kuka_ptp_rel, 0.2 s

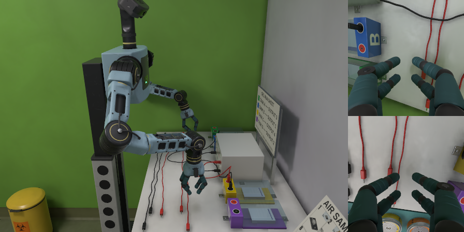R joints -6 55 -24 112 48 -79 20, 335 -309 99, -2 4 -100, 98 20 -1, 21, tips 19 -19 131, 19 18 131, -19 18 131, -19 -18 131. L joints -34 44 2 120 38 -60 21, 338 315 104, 32 -14 -94, -95 -7 -31, 20, tips 19 18 131, 19 -18 131, -19 -18 131, -19 18 131. Torso joints 857. Base. Camera 323 -1250 763, -6 94 -34, 100 5 -2

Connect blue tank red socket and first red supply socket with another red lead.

R: PTP_REL {A1 -5.17, A2 2.89, A3 3.52, A4 -2.89, A5 1.19, A6 5.45, A7 0.71}
R: GRIP(20.8)
L: PTP_REL {A1 5.31, A2 0.71, A3 -4.61, A4 -3.57, A5 -0.39, A6 -6.71, A7 0.47}
L: GRIP(19.9)
